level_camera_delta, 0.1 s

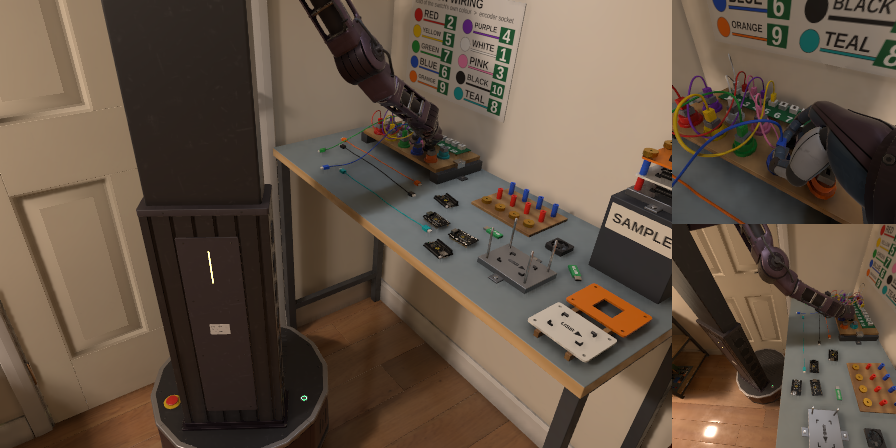R 239 570 1360, -30 82 49, 79 -7 60, 3, tips 17 28 90, 16 49 91, 6 38 52, -8 36 47, -18 35 42. Base. Camera 1446, 0 53 85, 100 -1 0

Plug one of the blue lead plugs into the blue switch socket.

R499504500499496499497t501522484i505478483m500500500r500500500l499500500 B500500500
